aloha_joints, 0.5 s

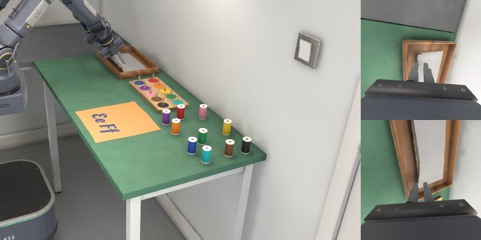R joints -24 51 -8 90 -55 26 -27, 607 -57 837, 50 -1 -87, 87 0 50, 13. L joints -17 45 -13 95 -47 18 -43, 608 143 838, 50 -1 -87, 87 0 50, 13. Torso joints 457. Base. Camera -124 -1863 1617, 45 75 -48, 88 -48 6
[-0.295, 0.787, -0.219, 1.664, -0.828, 0.312, -0.749, 0.12, -0.419, 0.887, -0.142, 1.579, -0.964, 0.447, -0.474, 0.12, 0.457, 0.000, 0.000, 0.000]

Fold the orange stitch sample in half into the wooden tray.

[-0.316, 0.677, -0.195, 1.728, -0.813, 0.374, -0.767, 0.16, -0.446, 0.786, -0.117, 1.643, -0.939, 0.505, -0.493, 0.18, 0.457, 0.000, 0.000, 0.000]
